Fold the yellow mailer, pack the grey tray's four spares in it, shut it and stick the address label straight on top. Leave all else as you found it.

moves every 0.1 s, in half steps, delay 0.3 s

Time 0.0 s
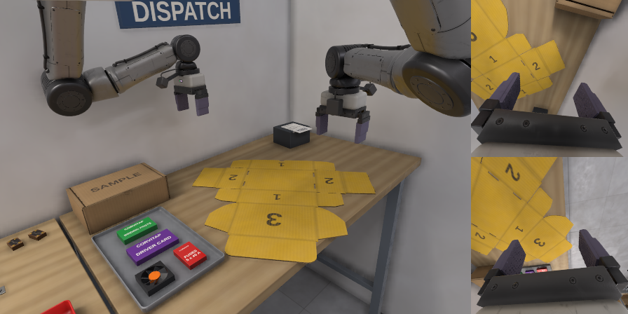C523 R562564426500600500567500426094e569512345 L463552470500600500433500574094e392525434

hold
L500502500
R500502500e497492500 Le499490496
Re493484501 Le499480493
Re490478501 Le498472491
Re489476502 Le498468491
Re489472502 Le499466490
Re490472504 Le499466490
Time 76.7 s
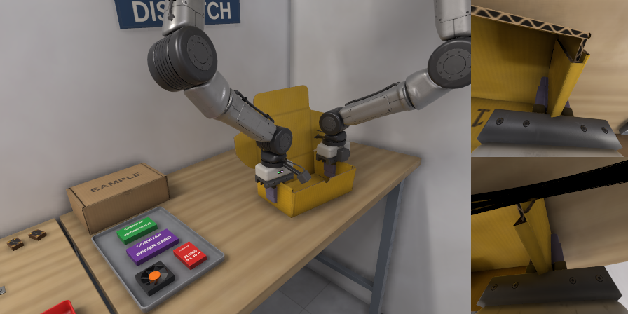C523 R570610462500600500586499552009e617520412 L520610431500600500414500448009e474509393

hold
hold
R500526500500500500505 L500526500500500500505
L500528500
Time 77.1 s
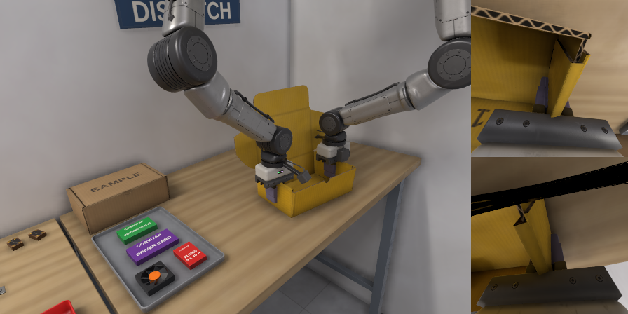C523 R570610462500600500586499552009e617520412 L520610431500600500414500448009e474509393

R500528500
hold
R500526500
hold
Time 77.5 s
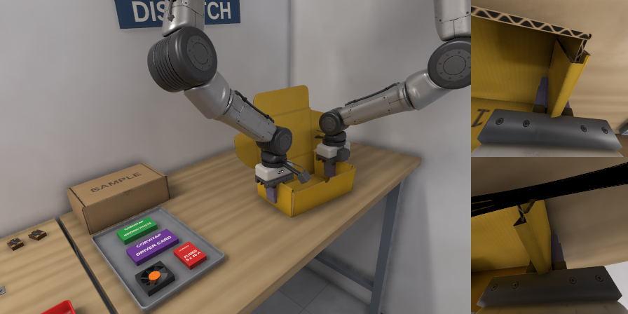C523 R570610462501600500586499552010e617520412 L520610431500600500414500448009e474509393

hold
hold
L497526500
hold
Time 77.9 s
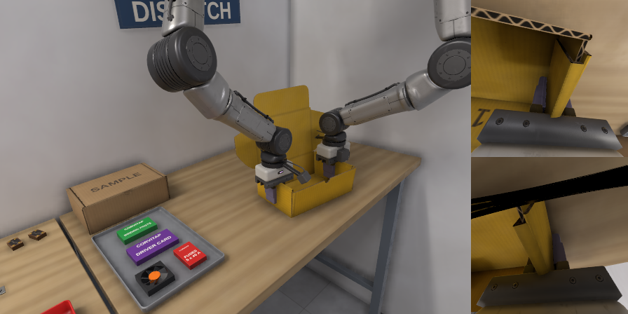C523 R570610462500600500586500552014e617520412 L520611431501600500414501448014e473509393

hold
hold
R500534500 L497536500
R500542500 L497544500
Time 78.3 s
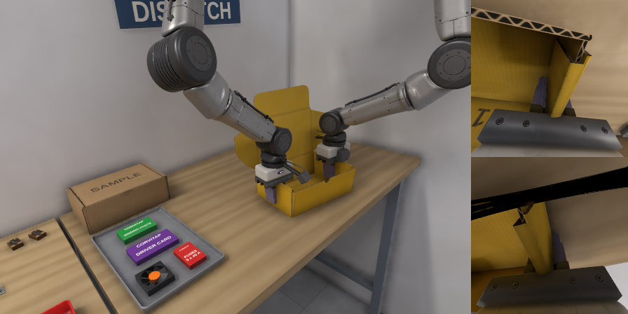C523 R570611462500600500586500551014e617520412 L520611431501600500414501448014e473509393

R500544500 L497544500
R499500501500500500500 L499500501500500500500
hold
R499504501
hold
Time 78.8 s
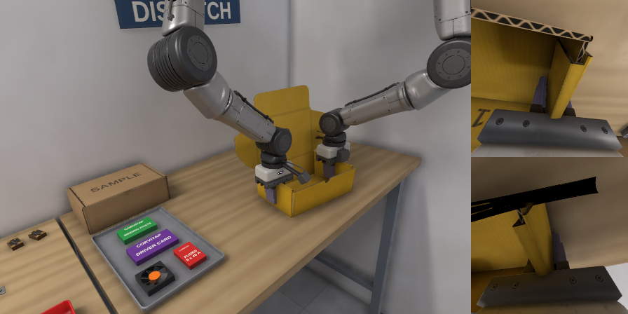C523 R570611462500600500586500551014e617520412 L520611431501600501414501448014e474509393

hold
R501518501 L499518501
R501532501 L499532501
R501542501 L499542501
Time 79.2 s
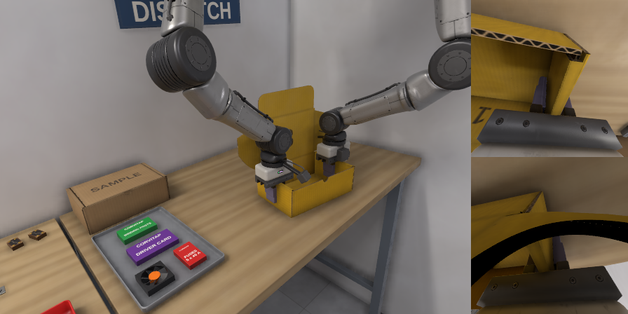C523 R570610462500600500586500552014e617521411 L520610432501600501414502449014e473509393

R501550501 L499550501
R500500503500500500500 L500500503500500500500
hold
hold
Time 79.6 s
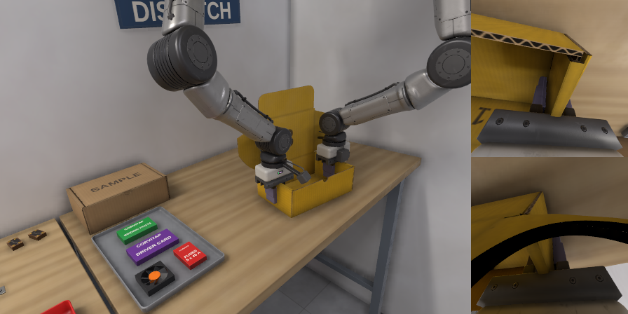C523 R570611462500600500586500551014e617520412 L520611432502600501414502449014e474508393

hold
hold
R500458503500500500516 L497458500499500501540
R501410501 L494412500499500501540e475464463
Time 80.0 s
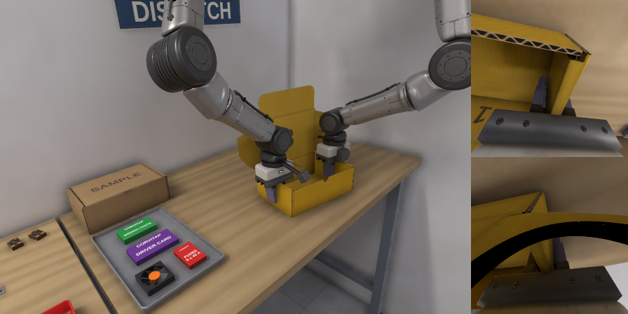C523 R570610462499600500586500552014e617521411 L521610432502600501414502449014e474509392

R509388498500490500500 L489392491499500501540e465452453
R514390498499480499500 L478400482500500503540e464450452
R525400504499470499500 L458428460500500503540e453446451
R534414507500460500500 L435456437499504501540
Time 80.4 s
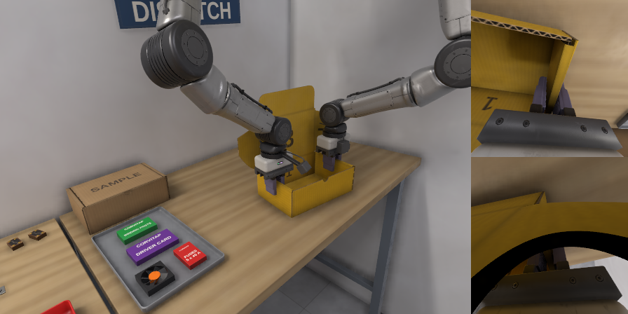C523 R570601463499600501586500552014e620519409 L520601432501600501414501449014e471505388

R534430510500452500500 L417480427500514500536
R528444513500450500500 L411492432503528500500
R520448517500448500500 L409502445503540500500
R517450519500448500500 L411508456501546499500e402468527
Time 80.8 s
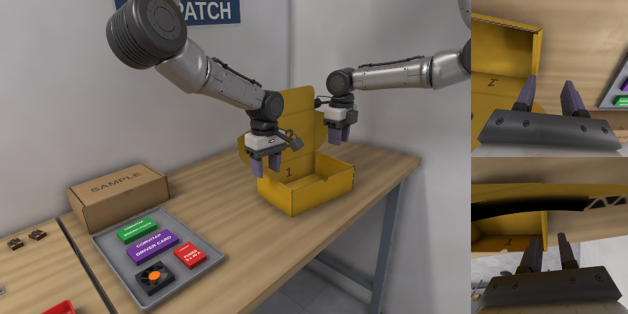C523 R575580463500600500573500568030e632514408 L512585424500600500414500449049e461494379

R513452523500448500500 L413512463500550500500e405474538
R507458523499448501500 L414512462501554501500e413474541
R500462524497448503500 L417512462503554500500
R497468527497448506500 L415512463503554500500
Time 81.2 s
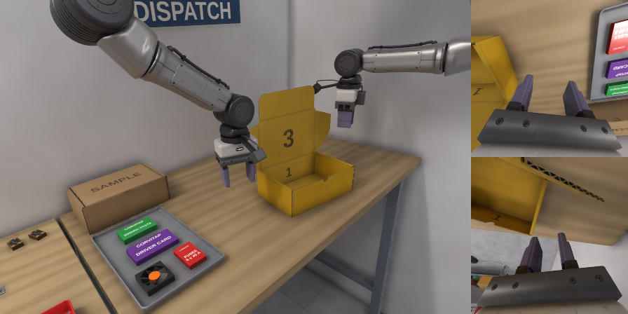C523 R579568466500600501543500590030e643511416 L493585412501600501404501473054e441484379

R489474532497450506500 L417512465501554499500
R483482537497450506500 L415512463501556499500
R474490543495450507500 L415510463503556500500
R468494545492450510500 L417510462501554501500
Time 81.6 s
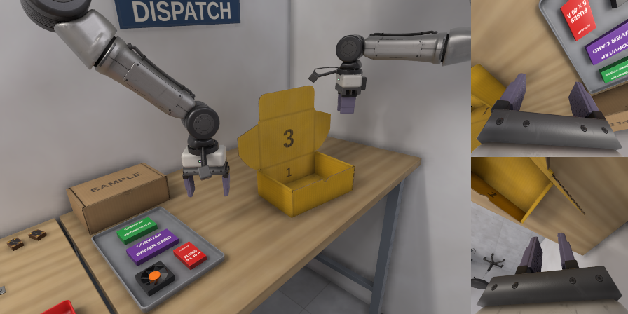C523 R580559472497600499506501600030e649508427 L475587404501600503401501513076e425478387

R464496549491450511500 L417512462500552500500
R465498548494454511500 L418518466501550499500
R477498531497472508500 L438548473503540500500e505518512
R492500510497490503500 L464572481501528501500e530546503
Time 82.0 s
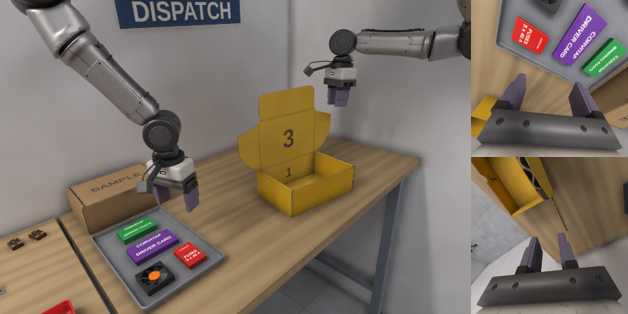C523 R575556480494600494469504595030e648509441 L457589396503600503414500552076e415472394

R503500500 L488556492500514500500
L494522497
hold
hold
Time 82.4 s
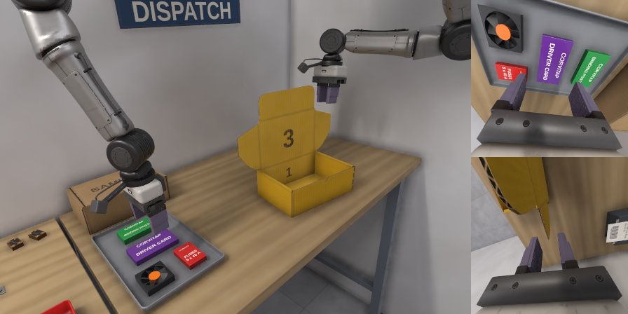C523 R570556487490599488449505586030e644508450 L444598390504600504434500575076e415475397

hold
hold
L501500501
L503502503
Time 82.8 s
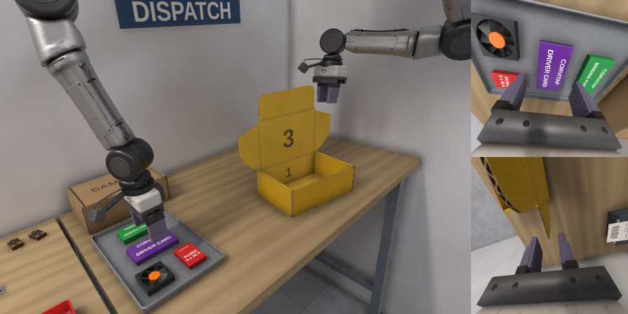C523 R570556487491599488449506586030e644508450 L443601390504600503435500576076e417477396

hold
hold
hold
L497534500500496500491
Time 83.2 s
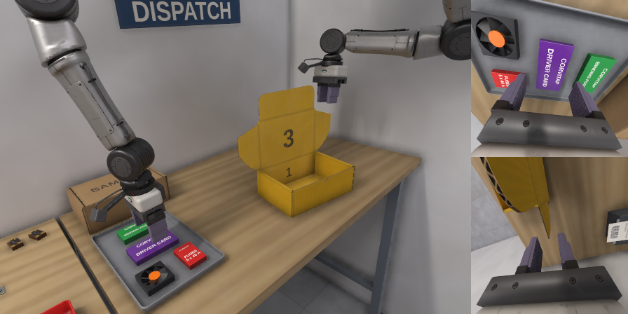C523 R570556487491599488449505586030e644508450 L443601390504600504435500576076e416477397

L493566501500494500500
L499564501
L500542500
L497524500
L500514500
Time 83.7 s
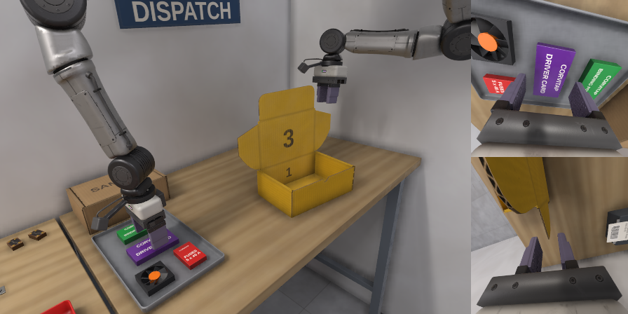C523 R570556487491599488449506586030e644508450 L443608390504600504433500574076e422483395

hold
hold
hold
L501504499500500500497
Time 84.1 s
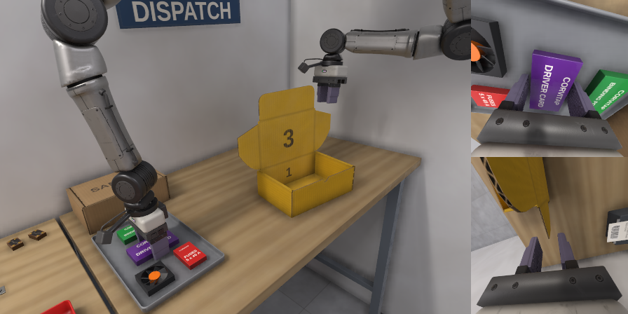C523 R570556487491599488449505586030e644508450 L442614390504600504433500574067e427488395

hold
hold
L500504500500500500497
hold
L500504500501500499497
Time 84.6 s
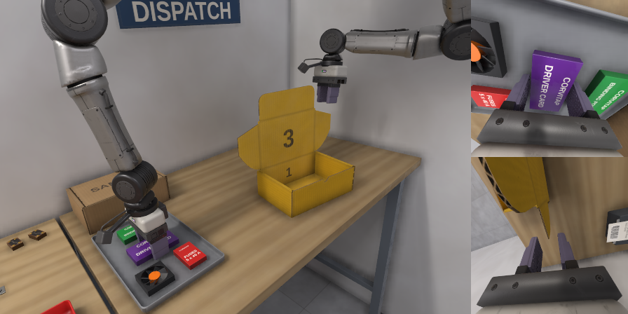C523 R570556487491599488449505586030e644508450 L442614390504600503433500574064e427488395

hold
L500504500500500500497
hold
hold
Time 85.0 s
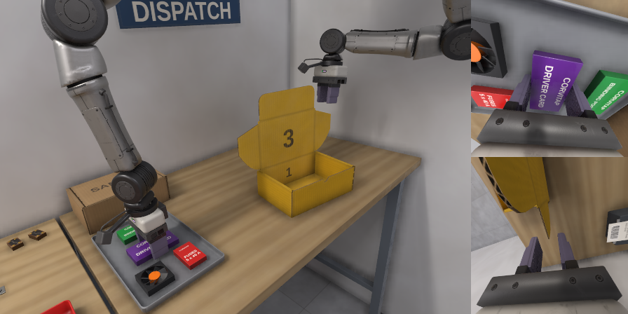C523 R570556487491599488449505586030e644508450 L442614390504600504433500574059e427488394

L501496501
L501484501
L500454500
L499416499500498500500
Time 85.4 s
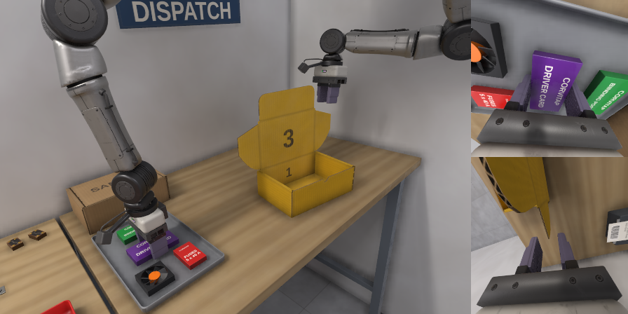C523 R570556487491599488449505586030e644508450 L442614390504600504433500574057e427488394

L512400508500492500500e430426515
L539408522500484500500e445442517
L568436539501476499500e472474514
L588466547501470499500e504508502
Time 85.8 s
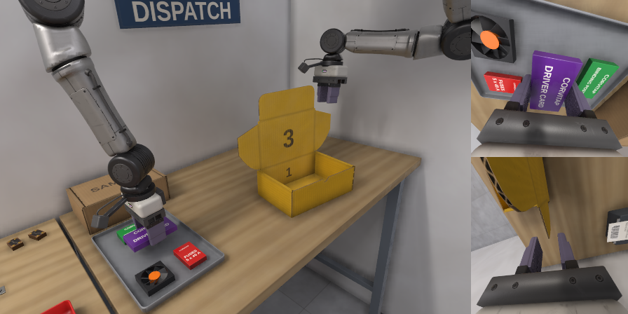C523 R570556487490599488449505586030e644508450 L443602390503600503432500573057e419480395

L598486554500468500500e524528491
L604494554500466500500e538538485
L602494556500464500500
L602494556501462499500
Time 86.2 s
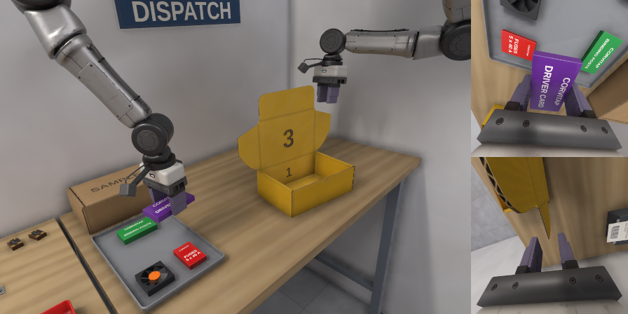C523 R570556487491599488449505586030e644508450 L457590399503600504420500560057e413473398

L599494556501464499500
L598494554500464500500
L598494557500464500500
L601494554501464499500e582550483
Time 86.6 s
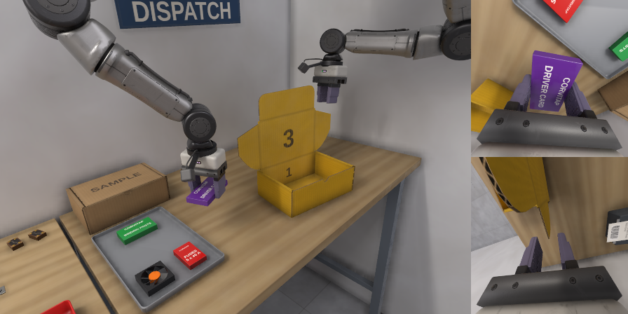C523 R570556487491599488449505586030e644508450 L479589410502600505407500536057e422482394

L601494554500464500500
L598494554500464500500
R500500500 L598494554500464500500
L599496556500464500500
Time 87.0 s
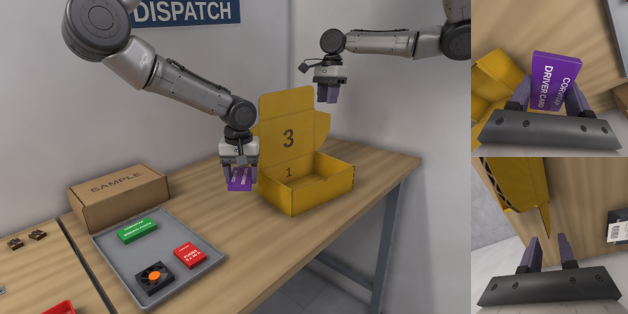C523 R570556487491599488449506586030e644508450 L500587422501600506401500510057e438492389

L601496554500464500500e610536508
L601498554501464499500
L598500554500464500500
L598500554500464500500
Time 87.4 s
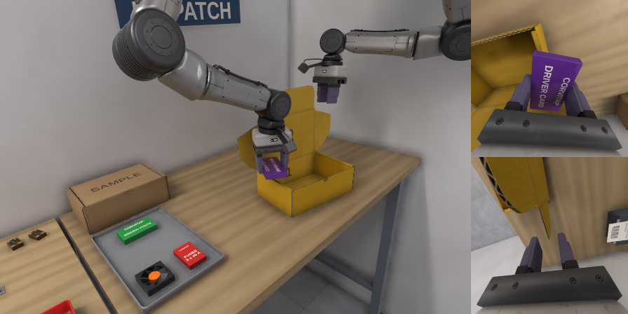C523 R570556487491599488449506586030e644509450 L521586433499600505401500484057e461502387

L594510553500468500500e603522539
L585528552500474500500e568536568
L560530542500482500500e533536572
L526516522
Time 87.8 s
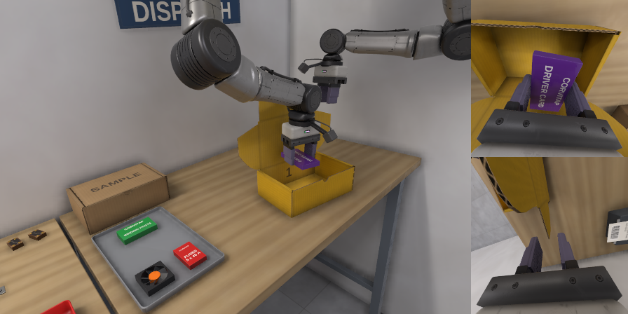C523 R570556487491599488449506586030e644508450 L542586445498600505409500458057e485507391

hold
hold
hold
L500500500
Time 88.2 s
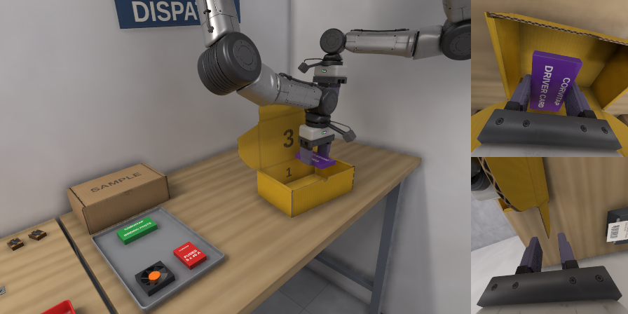C523 R570556487491599488449505586030e644508450 L553591452497600504414500449057e495513403

hold
hold
hold
L499540501
L497580506
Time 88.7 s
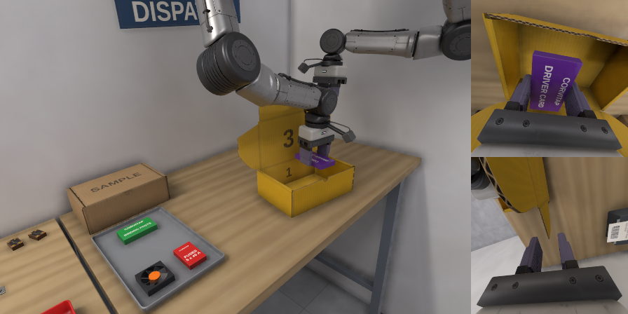C523 R570556487491599488449505586030e644508450 L553591452497600504414500449057e495513403

L497598511
L498590510500498500500e511522563
L500566506e502520555
L497538503e497512538
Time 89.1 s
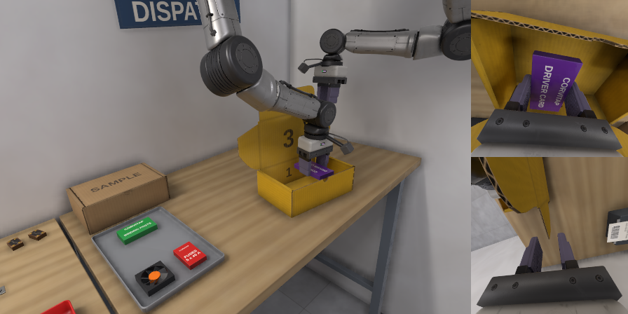C523 R570556487491599488449505586030e644508450 L552602452497600504414500449057e496515407

L499516499
hold
hold
hold
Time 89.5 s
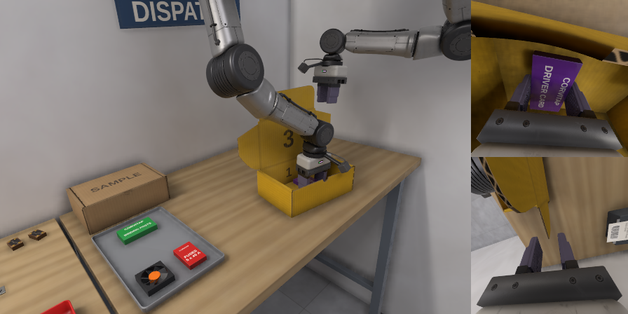C523 R570556487491599488449505586030e644509450 L552614453497600505414500448057e498518418

L500502500500500500510
hold
hold
hold
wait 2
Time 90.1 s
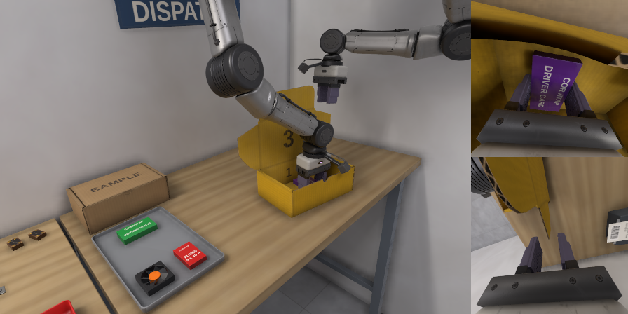C523 R570556487491599488449505586030e644508450 L552614453497600505414500448062e497518418

L500494500
L503456497
L503412492
L499392484e468482438
L490392480e465480440
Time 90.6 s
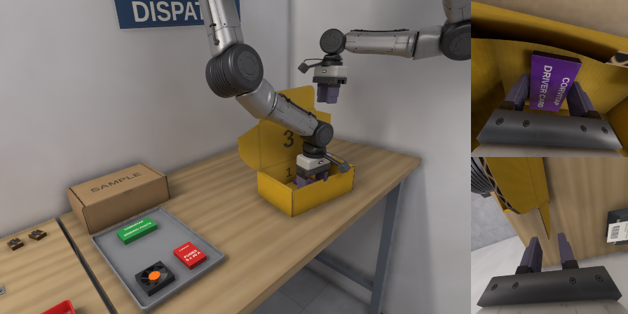C523 R570556487491599488449505586030e644508450 L552614453497600505414500448067e497518418

L463416466
L439444448
L418472437
L411490435
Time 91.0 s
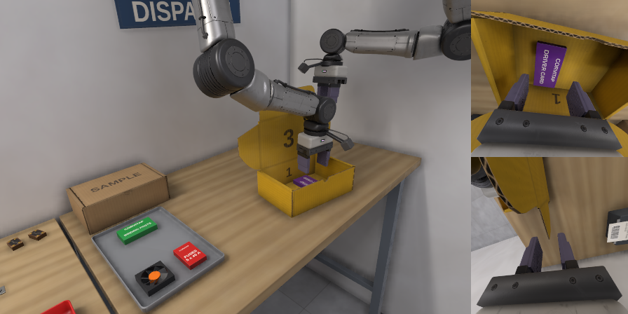C523 R570556487491599488449505586030e644508450 L551594451497600505414500448067e491515406

L405498435e410464455
L405500435e408460462
L404500436500506500500
L405502437500512500500
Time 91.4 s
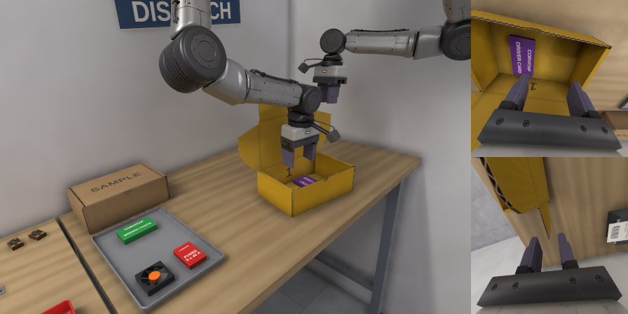C523 R570556487491599488449505586030e644508450 L536586439497600505414500448067e476508393

L401504447500520500500
L397504458500526500500e400460509
L392504471500536500500e393462527
L389506476500546500500e392462542
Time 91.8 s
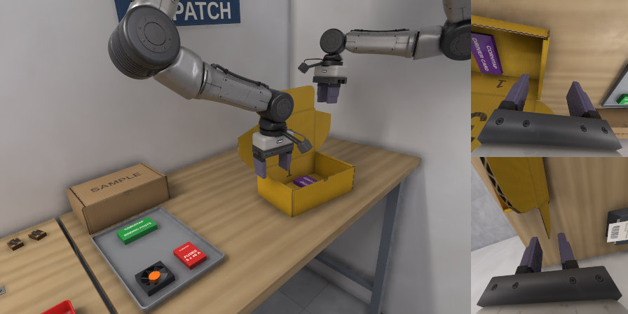C523 R570556487491599488449505586030e644508450 L516586425498600505412500452067e456499386

L390508481500550500500e399462549
L390508481499552501500e405460554
L392506479499552501500e415458555
L389506479500552500500e422454554
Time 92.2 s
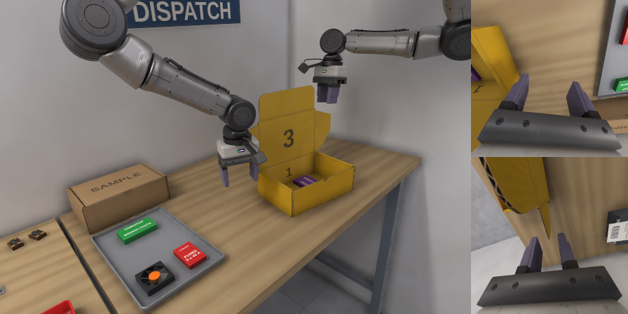C523 R570556487490599488449505586030e644508450 L493587418499600505403500476067e434491391

L389506479500552500500e432454553
L391508478500552500500e442458550
L391508478500552500500
L391506478500552500500
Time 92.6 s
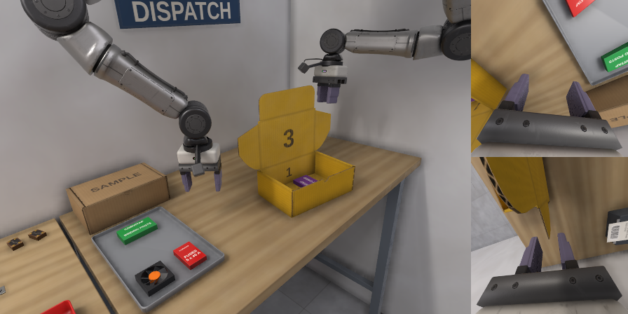C523 R570556487490599488449505586030e644508450 L470589414501600505401500514067e416482402

L389506479500552500500
L395514479500548500500
L421544485500536500500
L454570491500524500500
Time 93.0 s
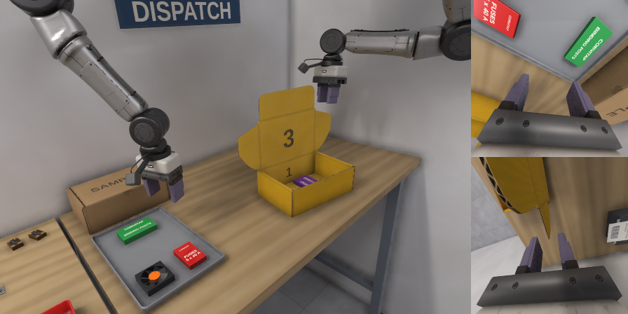C523 R570556487491599488449505586030e644509450 L446590409503600505414500551067e405473412

L483554496500512500500
hold
L497500500
hold
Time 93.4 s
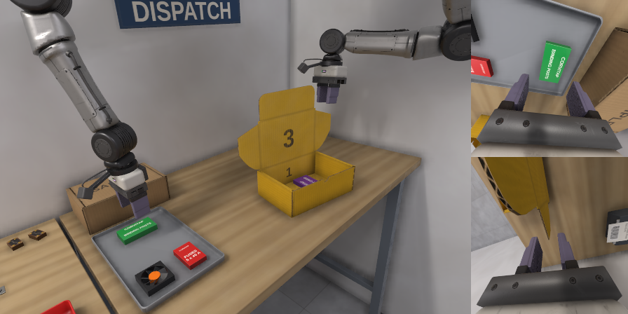C523 R570556487491599488449505586030e644509450 L429599406505600504431500573067e405474413

hold
L500500500
L499520501500500500492
L497552503
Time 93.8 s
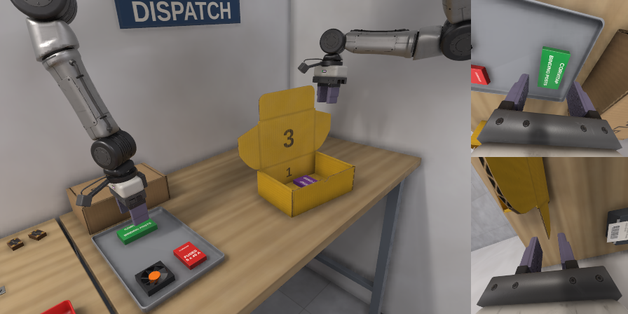C523 R570556487491599488449505586030e644509450 L429601406504600504433500574067e407476412

L498566504
L499552501
L497530500
L499516499
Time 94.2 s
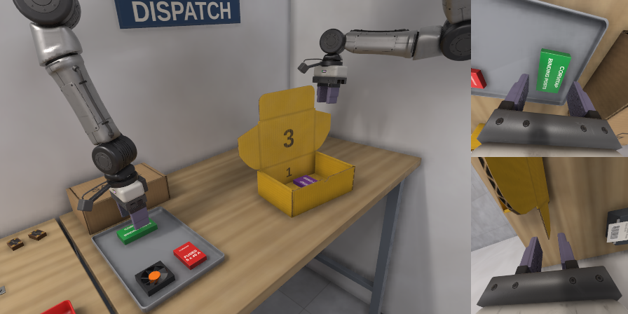C523 R570556487491599488449505586030e644509450 L428606406504600504433500574066e410480411

L501510499
hold
hold
L499502501500500500497
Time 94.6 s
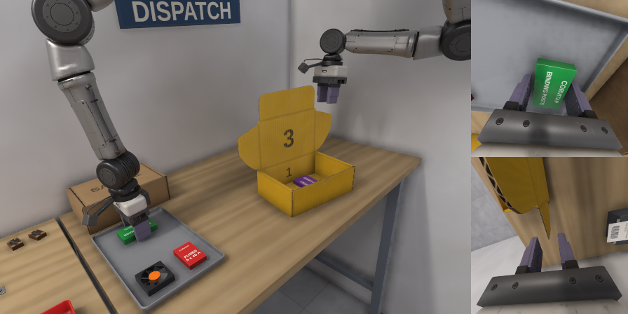C523 R570556487491599488449505586030e644509450 L428614406505600504433500574059e416487409

hold
hold
hold
L501504501500500500497
hold
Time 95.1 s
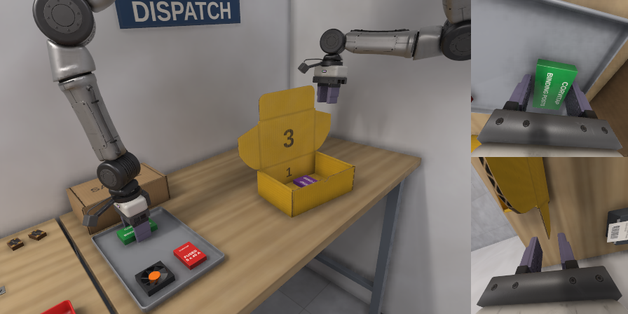C523 R570556487491599488449505586030e644509450 L428614406504600504433500574059e416487409

L501502501500500500497
hold
L501502501501500499497
hold
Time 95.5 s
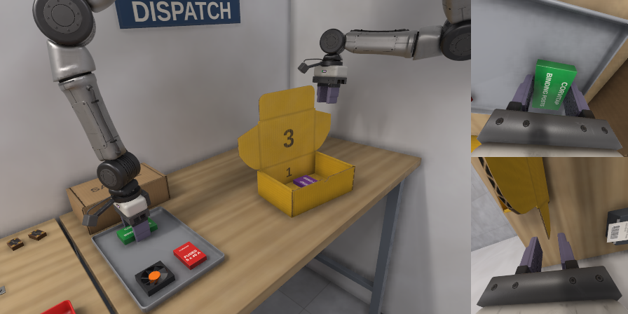C523 R570556487491599488449505586030e644509450 L428614406504600503433500574051e416487410

L501500501
L501490501500500500500
L501470501e472476514
L500434500500498500500e448444520
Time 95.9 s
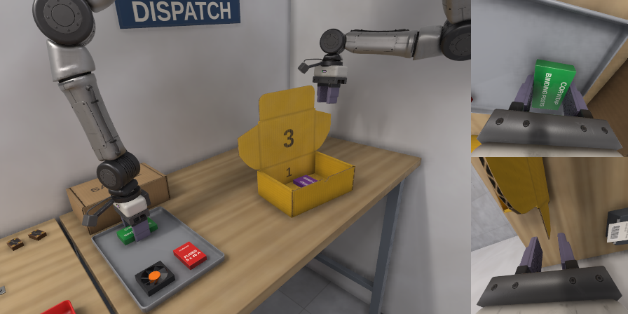C523 R570556487491599488449505586030e644509450 L428614406504600504433500574050e416487409

L503404500500494500500e437422522
L528402504500482500500e448428520
L562418511501470499500
L593452516501460499500
